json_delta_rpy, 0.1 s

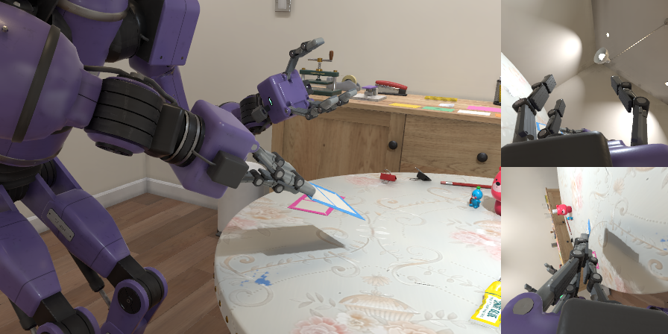R 606 -93 865, 42 81 -41, -41 -24 -88, 0. L 537 192 992, 81 -37 46, -50 0 87, 96. Camera 876 -670 1061, -48 83 -27, 86 51 3

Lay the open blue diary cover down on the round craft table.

{"right": {"position": {"x": 0.7, "y": -1.8, "z": -10.6}, "rotation": {"roll": -2.3, "pitch": -1.9, "yaw": -0.4}}}
